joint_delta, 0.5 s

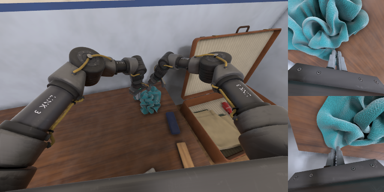R joints 90 14 -109 60 -52 6 100, 714 -129 163, 28 23 -93, -64 77 0, 4. L joints 96 -12 -124 57 -62 24 26, 597 -10 162, 0 0 -100, -68 73 0, 6. Torso joints 678. Base. Head -6 49. Camera 130 -8 710, 65 -7 -75, -10 -100 0

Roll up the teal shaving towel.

R592510482567440576455497 L584561548622464510494495 B500500500
